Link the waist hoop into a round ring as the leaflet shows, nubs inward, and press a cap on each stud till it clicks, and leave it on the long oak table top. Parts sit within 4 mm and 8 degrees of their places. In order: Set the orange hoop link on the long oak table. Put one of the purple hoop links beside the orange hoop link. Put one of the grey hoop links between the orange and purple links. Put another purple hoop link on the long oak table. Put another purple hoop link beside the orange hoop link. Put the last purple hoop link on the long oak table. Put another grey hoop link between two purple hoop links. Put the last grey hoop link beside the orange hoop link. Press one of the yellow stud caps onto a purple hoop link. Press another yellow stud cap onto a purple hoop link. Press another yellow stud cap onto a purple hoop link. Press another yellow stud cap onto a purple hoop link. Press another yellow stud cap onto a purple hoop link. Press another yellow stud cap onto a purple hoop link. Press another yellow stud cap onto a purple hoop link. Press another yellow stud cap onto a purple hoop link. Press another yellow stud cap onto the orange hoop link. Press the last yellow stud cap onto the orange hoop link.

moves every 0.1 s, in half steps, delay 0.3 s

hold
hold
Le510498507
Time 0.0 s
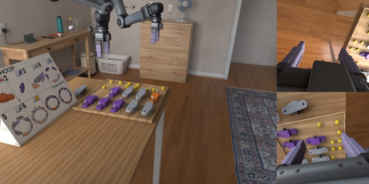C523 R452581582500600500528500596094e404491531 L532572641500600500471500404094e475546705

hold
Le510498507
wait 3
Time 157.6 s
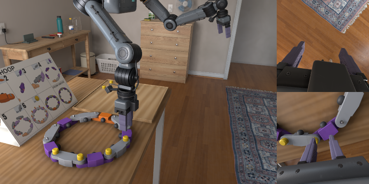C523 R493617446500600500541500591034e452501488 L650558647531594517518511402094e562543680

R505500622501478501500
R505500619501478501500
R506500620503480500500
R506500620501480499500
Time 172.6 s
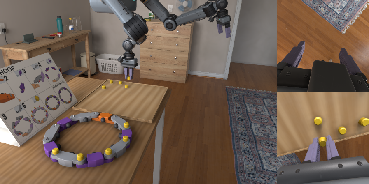C523 R489619591501600500408500539021e500531520 L650558647531594517519511402094e563543680

R456494402e387440399
R453498393
R452498392
R450498393
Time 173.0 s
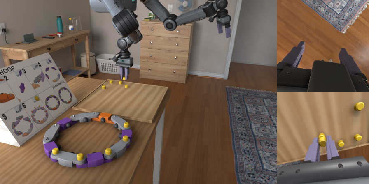C523 R482616576500600500408500539021e489525507 L650558647531594517518511402094e562543680

R452500395
R452500395e327430497
R452498392
R449498389
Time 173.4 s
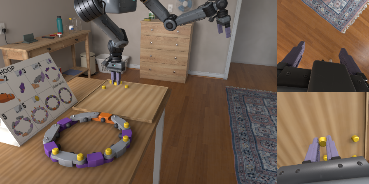C523 R470616550500600500408500539021e445504488 L650558647531594517518511402094e562543680

R452498389
R452498392
R452500392
R452500392
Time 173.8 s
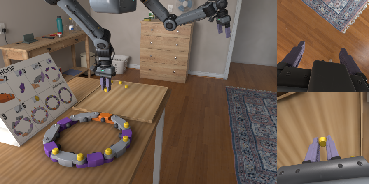C523 R459616525500600500408500539021e417490493 L650558647531594517518511402094e563543680

R452500392499500501500
R453500393e475486515
R453500393e480496512
R452500392
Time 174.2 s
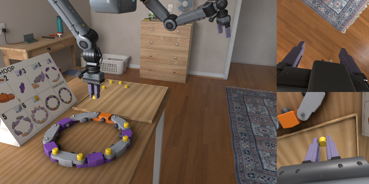C523 R448616501500600500408500539021e407483498 L650558647531594517518511402094e563543680

R450500393
R452500392
R453500393
R453500393
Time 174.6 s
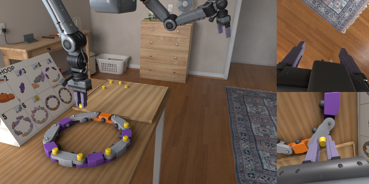C523 R437616477500600500408500539021e405482499 L650558647531594517519511402094e562543680

R452500392
R452502395
R457506406
R465512421
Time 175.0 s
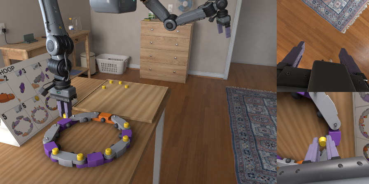C523 R428616456500600500408500539021e409484497 L650558647531594517519511402094e562543680

R475512442
R484512462
R490516482
R497522494
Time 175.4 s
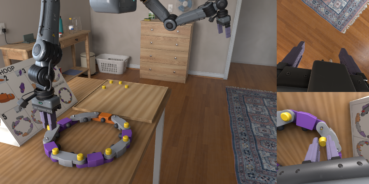C523 R419617437500600500408500539021e419491492 L650558647531594517519511402094e562543680

R500520500
R500514503
hold
hold
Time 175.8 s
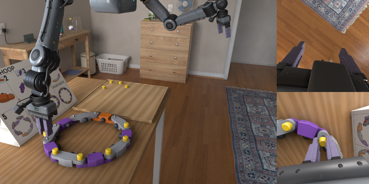C523 R417621433500600500408500539021e425497491 L650558647531594517519511402094e562543680

hold
R501500499
hold
R501504499
R501508499
R500510500
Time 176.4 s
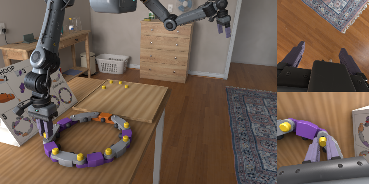C523 R417622433500600500408500539021e425499491 L650558647531594517519511402094e562543680

R499510499
R499510499
R500512500
R501512501
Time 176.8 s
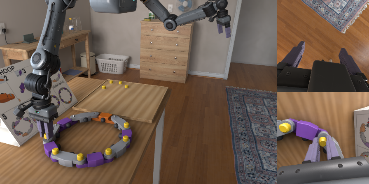C523 R417624433500600500408500539021e426500491 L650558647531594517519511402094e562543680

R501510501
R501510501
hold
R501502501500500500500
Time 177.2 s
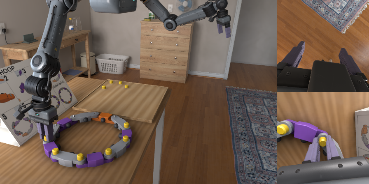C523 R417626433500600500408500539021e428503491 L650558647531594517519511402094e562543680

hold
hold
hold
hold
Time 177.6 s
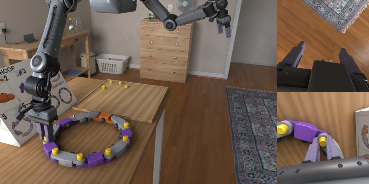C523 R417626433500600500408500539021e428503491 L650558647531594517519511402094e562543680

hold
R500502503
R500502503500498500513
hold
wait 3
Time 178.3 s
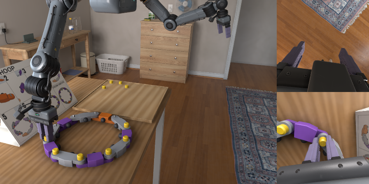C523 R417626433500600500408500539021e427503491 L650558647531594517519511402094e562543680

R499498499
hold
hold
hold
R500496500 L500496500
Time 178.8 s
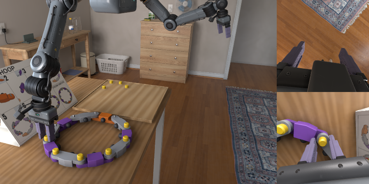C523 R417626433500600500408500538034e427503491 L650558647531594517519511402094e562543680

R500482500e500482500 L500482500e500482500
R500466500e500466500 L500466500e500464500
R500454500e499454499 L501454499e500456500
R500450500e496448499 L500450500e503456500
R500454500e497454500 L500454500e503458500
R501460501e500460500 L500460500e500460500
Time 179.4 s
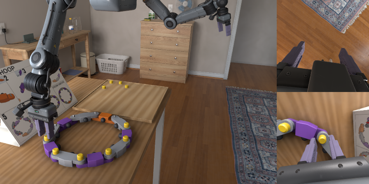C523 R417622433500600500408500538034e427498491 L650554647531594517519511402094e563539681

R500464503e503464500 L500464500e497462500
R500474500e507476501 L500474500e494466500
hold
hold
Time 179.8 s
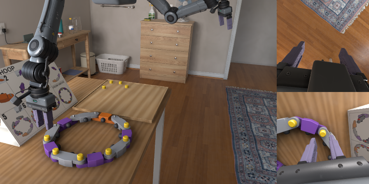C523 R417612433500600500408500538034e427488491 L650544647531594517518511402094e563530680

hold
L500498500
hold
R502500507500502500500
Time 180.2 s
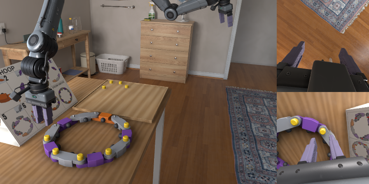C523 R417609434500600500408500538034e428485491 L650541647531594517519511402094e562525680

R506502528500508500500
R511504552500514500500
R518506579500520500500
R524508599500524500500
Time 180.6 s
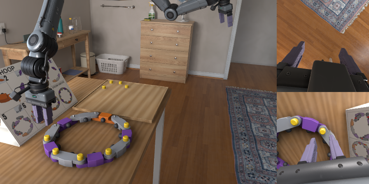C523 R417608434500600500408500539034e427484491 L650540647531594517519511402094e562525680

R526510611500526500500
R527510618500528500500
R527510621501530499500
R529510620501530499500
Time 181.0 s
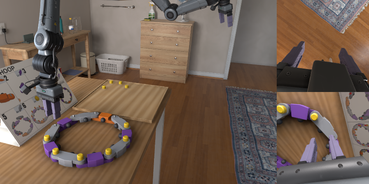C523 R421610450500600500414500552034e419475492 L650540647531594517518511402094e562525680

R529510620501528501500
R527512621501528501500
R527512621501530499500
R529510620501530499500
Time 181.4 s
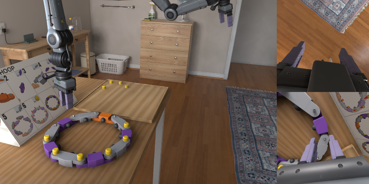C523 R428612480500600499430500572034e414469494 L650540647531594517518511402094e562525680

R529510620500528500500
R527508621500528500500
R529506620501528499500
R529504620501530499500
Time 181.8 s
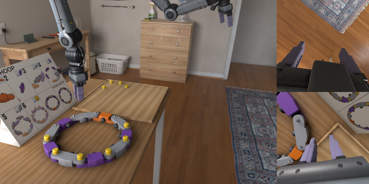C523 R434614503500600500446500584034e415471494 L650541647531594517519511402094e562525680

R529502620500530500500
R529500620500528500500e547568501
R529500620500528500500e554576505
R527500616500528500500
